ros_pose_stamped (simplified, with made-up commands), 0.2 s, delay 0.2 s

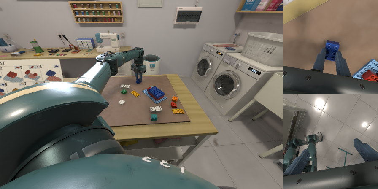R 301 -413 229, 0 0 -100, 0 -100 0, 110. L 546 549 42, -1 0 -100, 22 -98 0, 24. Base. Head 45 41. Camera 89 59 458, 53 53 -66, 71 -71 0
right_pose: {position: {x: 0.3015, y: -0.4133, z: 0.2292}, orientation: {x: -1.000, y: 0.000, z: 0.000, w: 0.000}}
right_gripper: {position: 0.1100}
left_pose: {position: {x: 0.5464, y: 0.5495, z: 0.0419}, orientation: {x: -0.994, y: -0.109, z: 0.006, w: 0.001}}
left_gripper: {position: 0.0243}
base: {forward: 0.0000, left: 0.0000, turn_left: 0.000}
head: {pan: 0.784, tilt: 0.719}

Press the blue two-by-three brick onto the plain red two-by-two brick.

left_pose: {position: {x: 0.5437, y: 0.5302, z: 0.0633}, orientation: {x: -0.981, y: -0.194, z: 0.006, w: 0.001}}
left_gripper: {position: 0.0000}
base: {forward: -0.0001, left: 0.0000, turn_left: 0.000}
